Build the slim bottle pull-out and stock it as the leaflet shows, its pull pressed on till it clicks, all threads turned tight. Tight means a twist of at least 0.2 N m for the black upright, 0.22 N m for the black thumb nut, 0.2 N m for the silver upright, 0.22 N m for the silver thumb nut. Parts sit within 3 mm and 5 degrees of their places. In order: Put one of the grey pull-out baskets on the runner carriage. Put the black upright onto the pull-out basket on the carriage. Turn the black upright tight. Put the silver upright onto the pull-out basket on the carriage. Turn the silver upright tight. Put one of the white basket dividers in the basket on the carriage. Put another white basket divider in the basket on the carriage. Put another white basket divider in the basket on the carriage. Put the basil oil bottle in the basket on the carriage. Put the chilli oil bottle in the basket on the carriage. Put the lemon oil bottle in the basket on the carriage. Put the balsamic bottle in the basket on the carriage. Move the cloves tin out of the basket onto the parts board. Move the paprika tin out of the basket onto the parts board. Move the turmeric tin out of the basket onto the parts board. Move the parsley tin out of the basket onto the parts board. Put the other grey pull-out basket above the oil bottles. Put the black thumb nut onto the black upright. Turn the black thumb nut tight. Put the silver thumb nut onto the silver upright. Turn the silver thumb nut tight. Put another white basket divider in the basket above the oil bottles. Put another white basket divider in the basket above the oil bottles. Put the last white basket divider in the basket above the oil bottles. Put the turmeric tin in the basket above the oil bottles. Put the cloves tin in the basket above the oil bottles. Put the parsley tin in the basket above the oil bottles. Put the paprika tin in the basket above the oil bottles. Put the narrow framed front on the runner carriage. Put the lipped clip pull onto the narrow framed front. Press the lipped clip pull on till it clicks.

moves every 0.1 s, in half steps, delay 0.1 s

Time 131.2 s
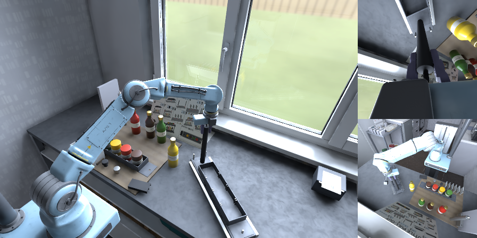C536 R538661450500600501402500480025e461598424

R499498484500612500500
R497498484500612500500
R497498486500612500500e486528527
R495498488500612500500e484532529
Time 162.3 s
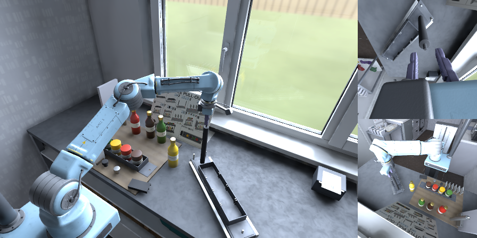C536 R533642446500600500520500598034e453602433

R468488529500422500500
R465506531500416502500
R466508529500416502500
R466506529500418500500
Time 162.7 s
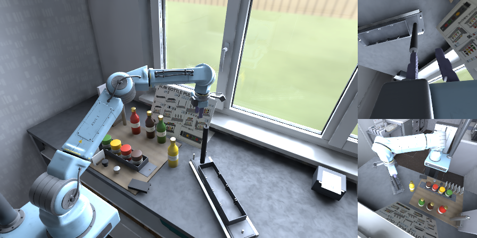C536 R525639452500600500461500592034e448593431

R465506531500416500500
R465506531500416500500
R465508531500416500500
R466508529500416500500e480484496
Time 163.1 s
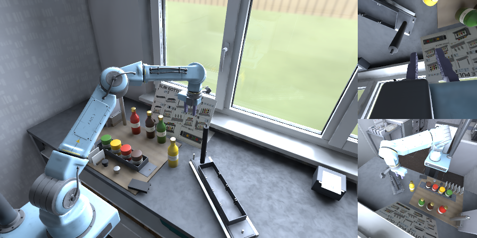C536 R519640458500600500418500557034e442587429

R465506531500414500500
R465506531500416500500
R466506529500418502500
R465506531500416502500
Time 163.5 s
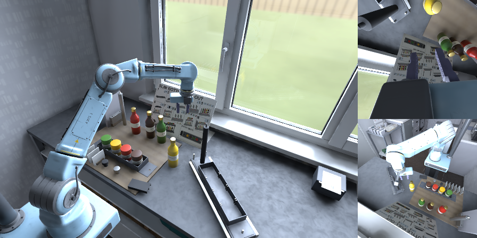C536 R510642465500600501401500488034e438583428

R468506529500416500500
R466506529500414500500
R466506529500416500500
R465508531500418500500
